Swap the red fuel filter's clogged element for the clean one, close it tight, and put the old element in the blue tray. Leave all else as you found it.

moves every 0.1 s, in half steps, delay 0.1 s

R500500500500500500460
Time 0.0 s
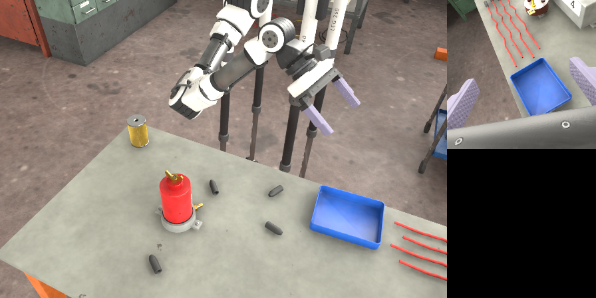C542 R568628416564558449435506424110e477660477

R486496499506504501460
R463492497514510504460
R442488493522514508500
R428484492529518510500
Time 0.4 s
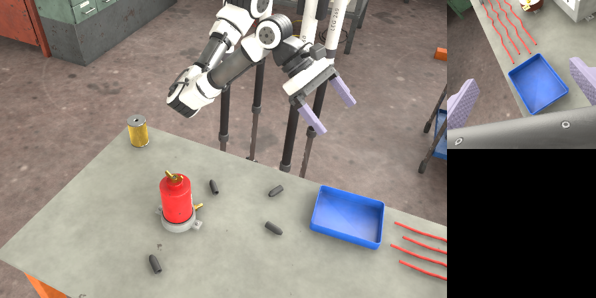C542 R564627416561562450431509428103e476659476

R420482491530522511462
R417482491530524511500
R420482491529524513500e451426497
R420480491526526512500e434404508
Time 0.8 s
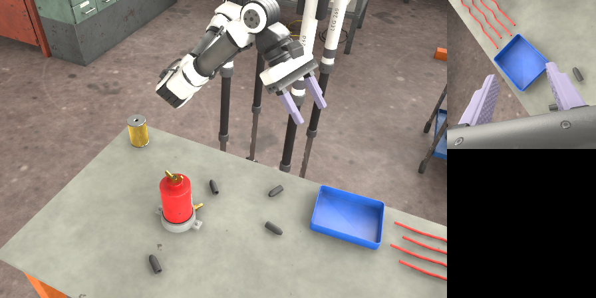C542 R548623414549575456420518442058e469648474

R418480492526526512500e432396518
R418480492526526512500e438394523
R420482491524528514500e446392526
R418482492523528515500e453390531
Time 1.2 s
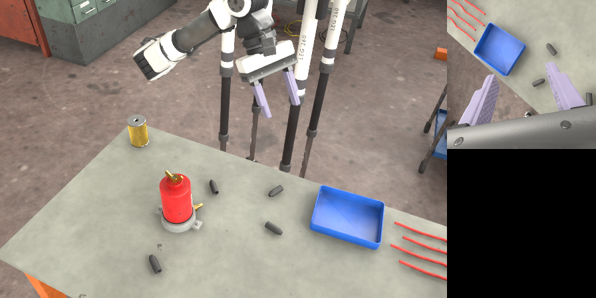C542 R531619412534587463410519461058e457628476

R418478492521528516500
R418478492521530516500e471390534
R420480491518530516500e476382540
R416478492517532517500e485380544
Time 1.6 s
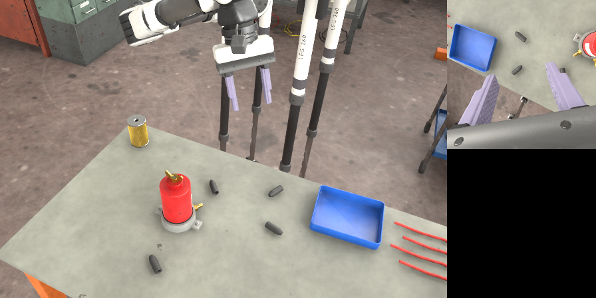C542 R513614410515595473402512487058e448600485

R417478494515530518500e498406533
R417478491515532518500
R418480492514532520500
R418478492511532519500
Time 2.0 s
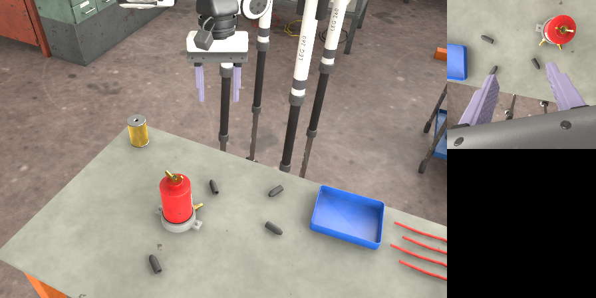C542 R496610409498598482400500510058e448585489

R418476492509530521500
R418476492509530521500
R418478492508532522500
R418476492506532523500
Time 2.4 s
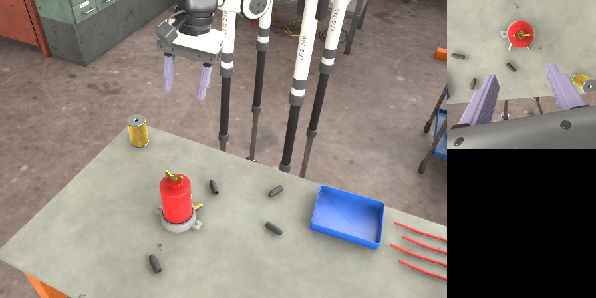C542 R481606408483598489405487528058e450579490

R418476492506530523500
R418474492505530525500
R418476492503530526500
R418476492502530527500
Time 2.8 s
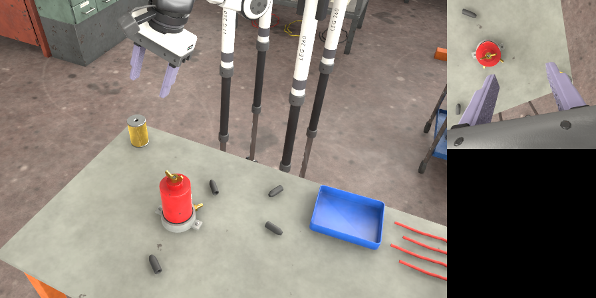C542 R462600406464593500419468549058e455571488

R420474491499530527500
R420474491499528527500
R420474491499526527500
R420474491497526528500
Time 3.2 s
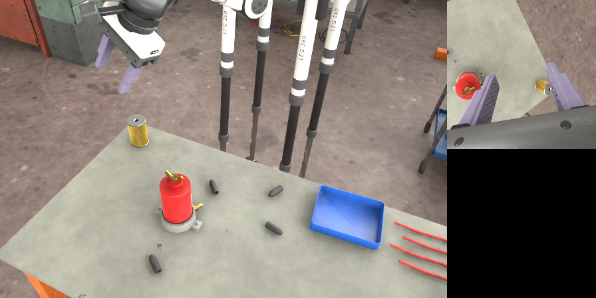C542 R445594405448585509438455564058e460568485

R428476492496524527500
R440480493495520522500
R461488496497512515500
hold
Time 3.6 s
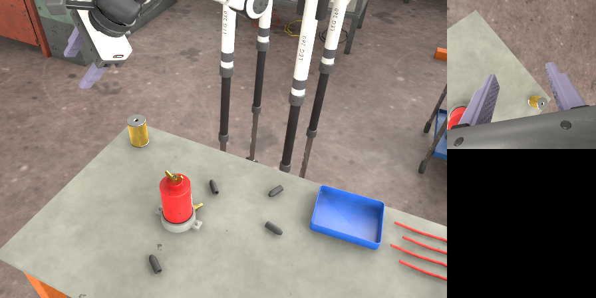C542 R433590403438577515455449573058e464568482

R497498500
hold
hold
R513520500498502494500
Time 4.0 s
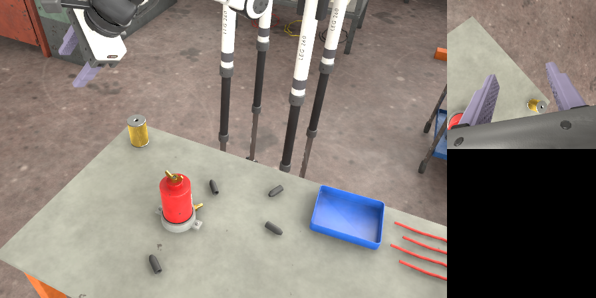C542 R433590403437576515456449573058e464567482

R533550502493504485500
R551580505488508476500
R562596509484510469500
R569604508486512465500
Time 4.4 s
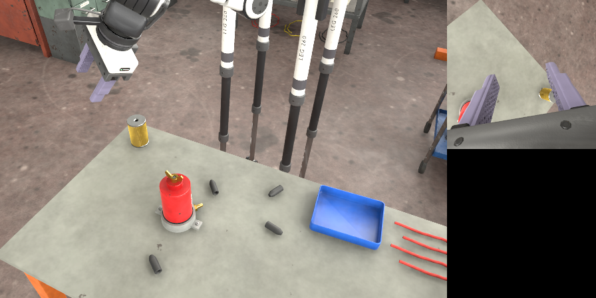C542 R440601404447584513453458578058e460571483

R570604506486512465500
R572604505488512463500e464546519
R572602508488512463500
R572602508488512463500
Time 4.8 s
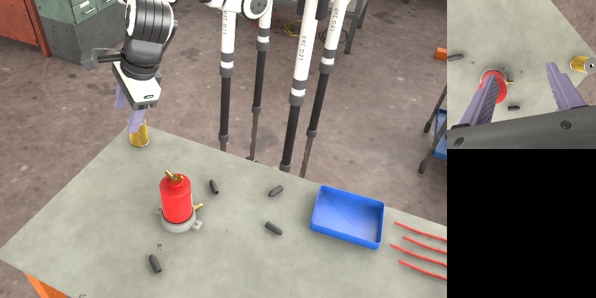C542 R456625405473596507452481586058e450583488

R570602506488512463500
R564590504490512466500
R555574504494510471500
R537548503496506480500
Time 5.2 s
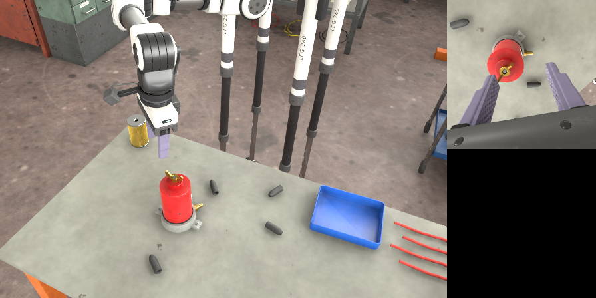C542 R469644406496600501457497590058e444596491

R517522502
hold
R500500500
hold
R504518492
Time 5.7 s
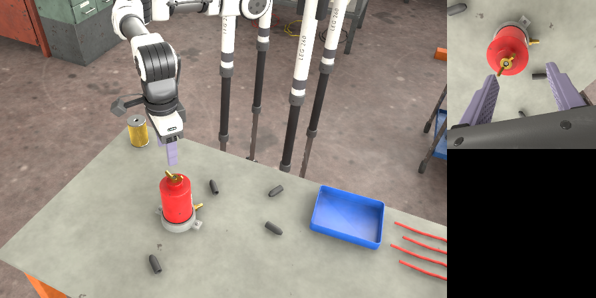C542 R471647407500600500457500590058e443599492

R512546480
R517562473
R514556476
R508536485
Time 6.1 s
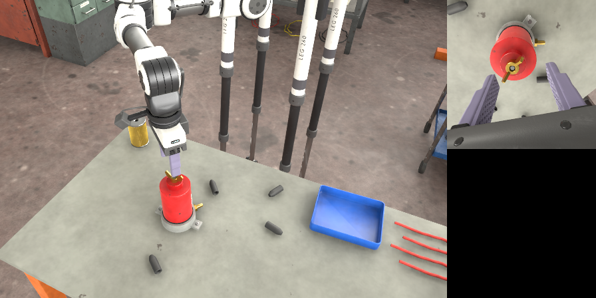C542 R473656403500600501457500590058e445604488

hold
R502504499
hold
hold
R491500505
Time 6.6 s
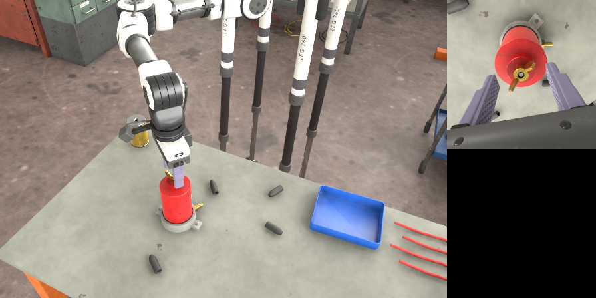C542 R474659401500600500457500590058e446605487

R479500512
R494502524
R529500535
R538500546
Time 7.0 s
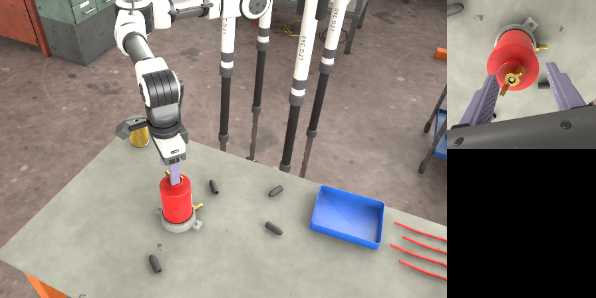C542 R473659405500600500457500590058e444605490

R515498558500500500500
R473498549
R441498526
R433500488
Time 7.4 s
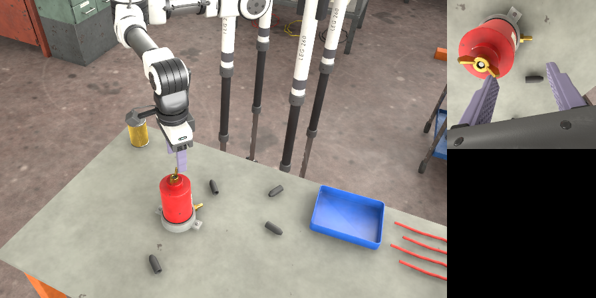C542 R471659414500600500457500590058e439604499

R443500456
R475502442
R515500443e529506447
R551500468
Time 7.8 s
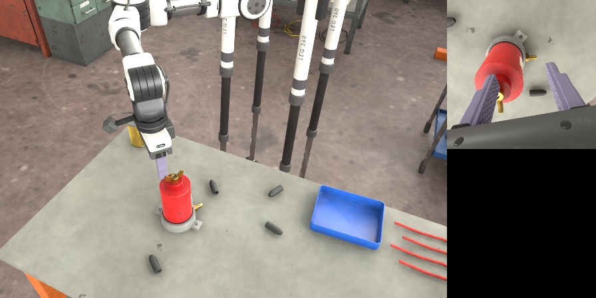C542 R465659406500600501457500590057e441604495

R570500499
R562500534
R536498559
R493498558
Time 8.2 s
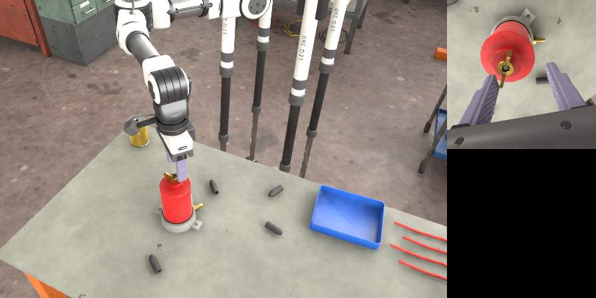C542 R476659408499600500458500591058e443605491

R455498540
R435500507
R433500473
R458500449
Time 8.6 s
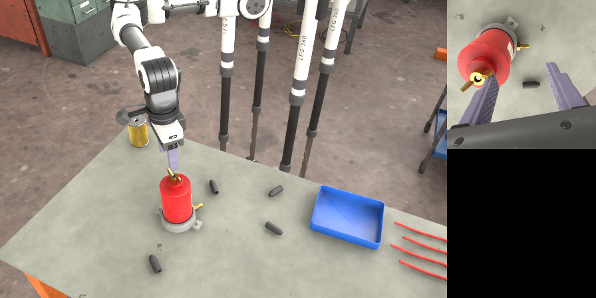C542 R466659412500600500457500590058e439605498

R496500439
R535500455
R563500482
R567500517
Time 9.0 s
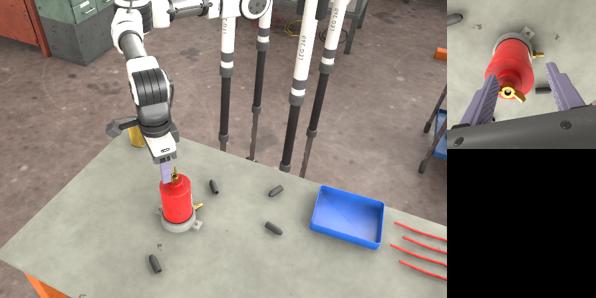C542 R470659404500600500458499591058e444604490

R552498547e483508527
R514498561e473506546
R474498553
R442500525
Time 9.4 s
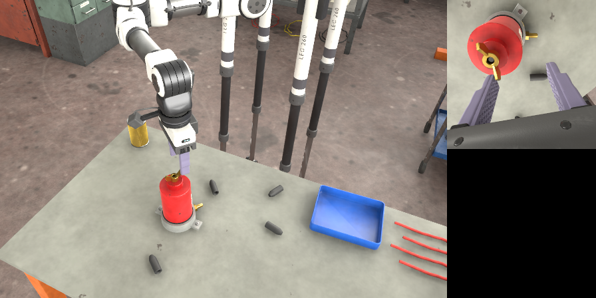C542 R476658412500600500457500590059e441605494

R430500491
R445502459
R473502439
R516500445
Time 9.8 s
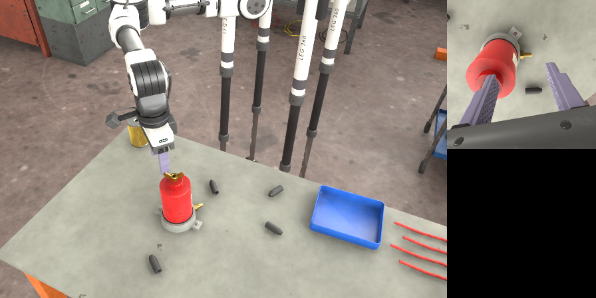C542 R464658408500600500457500590058e441605495

R552498465
R565498500
R564498533
R536498556
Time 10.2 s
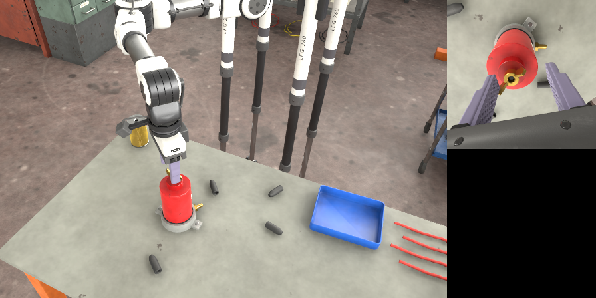C542 R475658406499600500458500591058e443604491

R497498559
R458500540
R432500509
R434500474
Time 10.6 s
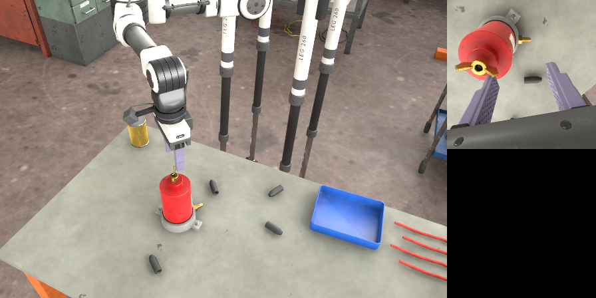C542 R470658414500600500457500590059e439604499

R454502447
R494502443
R533500455e525506455
R544500466
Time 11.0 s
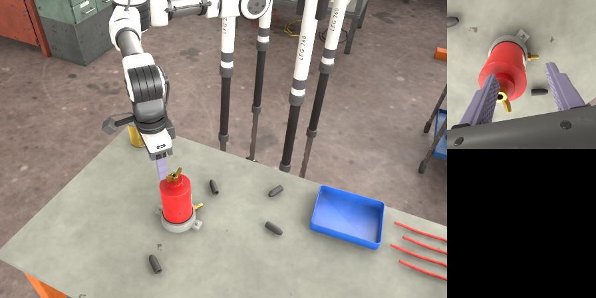C542 R465658405500600501457500590057e442604494

R536504468
R525508480
R523510496
R518508509
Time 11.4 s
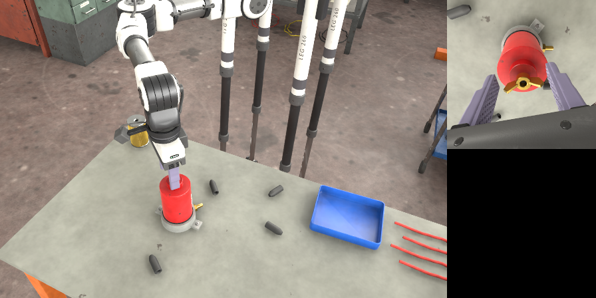C542 R472659400500600500458500591058e446605487

hold
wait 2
R500500500500500500460
R500500500500500500460
R500500500500500500460
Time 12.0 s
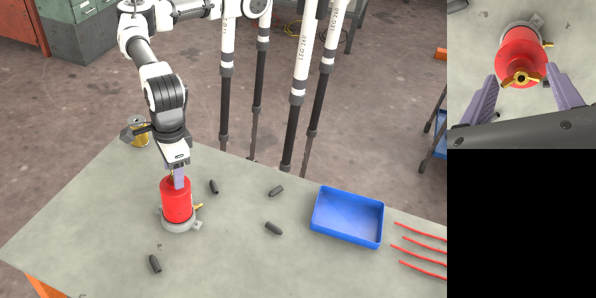C542 R474660401500600500458500591058e446606487

hold
R500500500500500500460
R500500500500500500490
R500500500500500500490
R500500500500500500490
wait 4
R500500500500464500500
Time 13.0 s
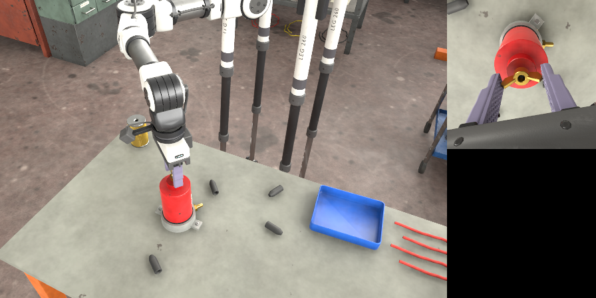C542 R474660401500600500458500591047e446606487

R500500500499426498500
R500498500499406498500
R500498500499406498500
R500498500499406498500
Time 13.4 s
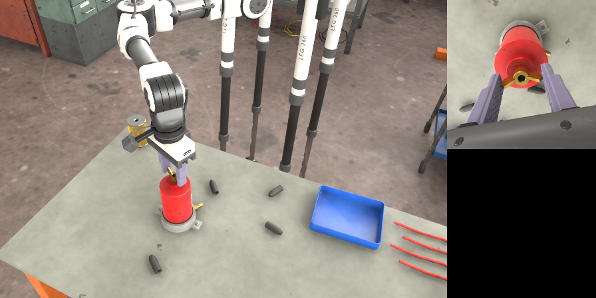C542 R474660401500600500420500560047e446606487

R500494500499412498500
R500482500499442498500
R503470497
R524458485500496500500
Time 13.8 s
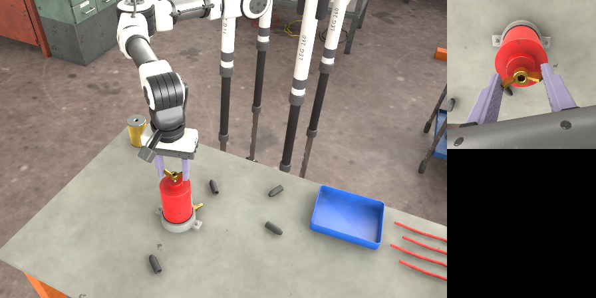C542 R474658401500600500401500515047e446605487

R551460471
R579478458501498502500
R593502449
R599524447500498500500
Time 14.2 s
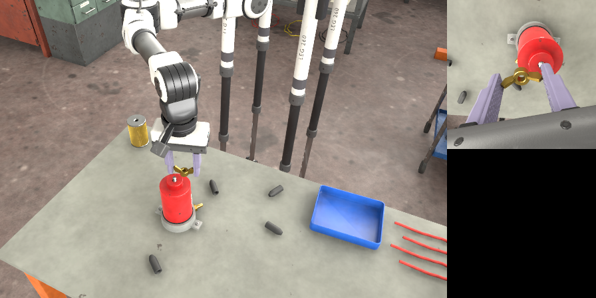C542 R483651396500600500401500513047e451601480

R591544450500498500500e563526438
R575568459500496500500e553544451
R557590468e539552465
R534606482499498498500e525550480
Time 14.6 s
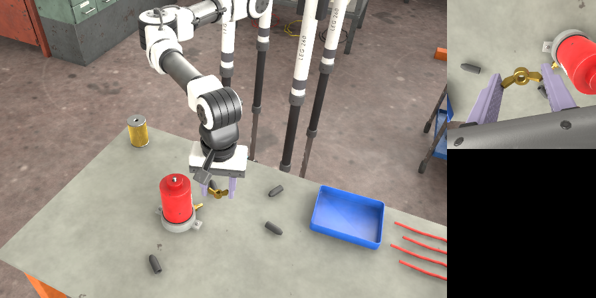C542 R501659386500600501401500511047e464606468

R516614492e514558491
R506614498e507558499
R503608500
R501590502498498501500
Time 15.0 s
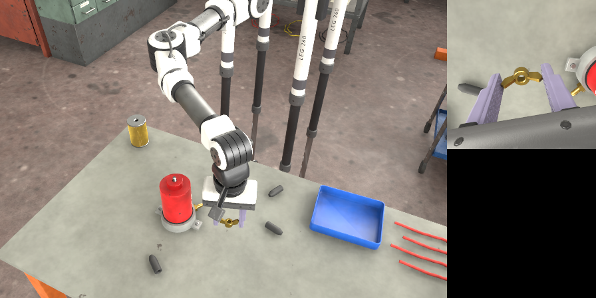C542 R506685383500600500401500510047e468620465

R500566500
R500542500
R500528500
R500512500
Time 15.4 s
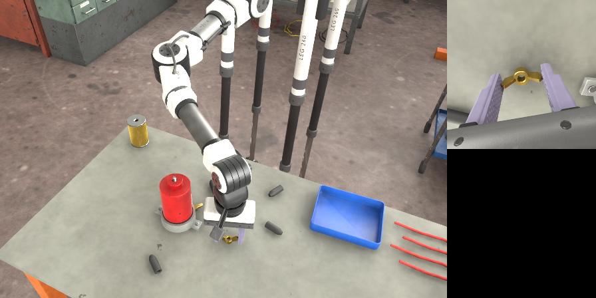C542 R506697383500600500400500509047e469624465

hold
hold
R498504501502500499514
R498502501
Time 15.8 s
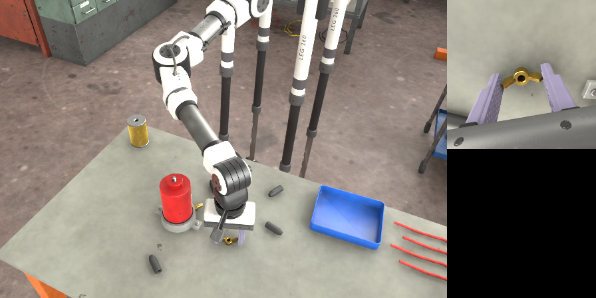C542 R506698383500600499400500509047e469625465

hold
hold
hold
hold
hold
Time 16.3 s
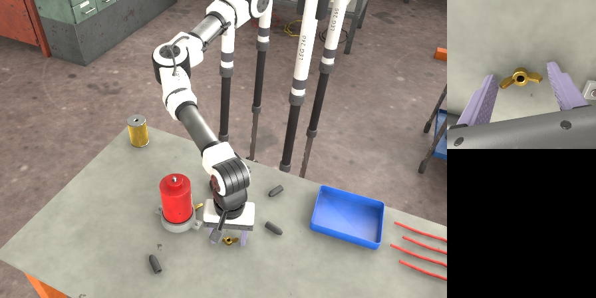C542 R506698383500600500400500509061e469625465

hold
R500470497496500501539
R500438497493502504500
R497408497490504503500
R497400497490506503500
R497394497490506503500
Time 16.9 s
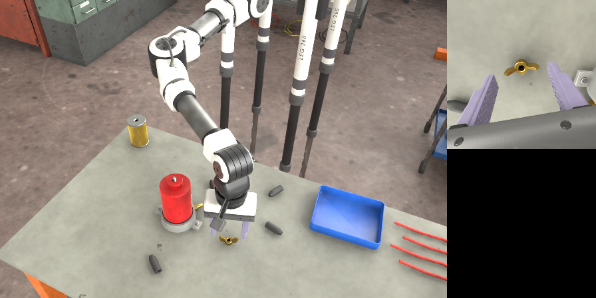C542 R506688383499600496401499511065e466619466

R497394500490506503500
R484398508485508504500
R467408520481508505500
R446428535475510505500e434468565
